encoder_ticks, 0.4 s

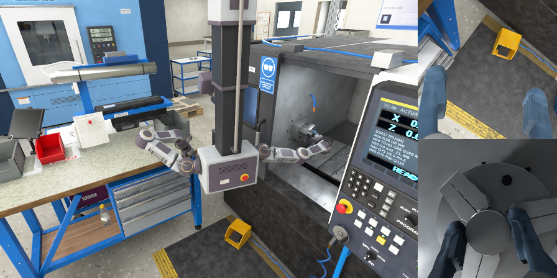R joints 136 111 73 38 37 -43 137, 251 -776 80, 96 -29 0, 0 0 -100, 39. L joints 144 50 50 139 40 -9 127, 325 123 39, 28 -43 -86, -80 -59 4, 72. Torso joints 374. Base. Camera -994 408 892, 84 -26 -47, -30 -95 -2
3591,3306,2879,2482,2472,1561,3606,39,3685,2615,2615,3625,2507,1941,3495,72,374,0,0,2048

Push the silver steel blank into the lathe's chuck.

3630,3303,2849,2494,2464,1581,3610,30,3683,2614,2615,3625,2506,1942,3495,72,374,0,0,2048
